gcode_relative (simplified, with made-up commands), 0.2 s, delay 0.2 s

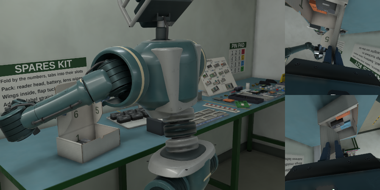R 445 -141 992, 19 64 -74, -96 28 -1, 15. L 498 55 984, -4 -95 -31, 100 -4 -1, 8. Base. Camera -517 907 1346, 56 -80 -22, -82 -57 -2

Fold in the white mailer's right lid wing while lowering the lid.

T1 G91 G1 X-5.8 Y1.0 Z-5.2 A0.0 B0.0 C0.2 S15.5
T2 G91 G1 X-7.6 Y0.0 Z-0.4 A-0.2 B-4.3 C-0.1 S1.2
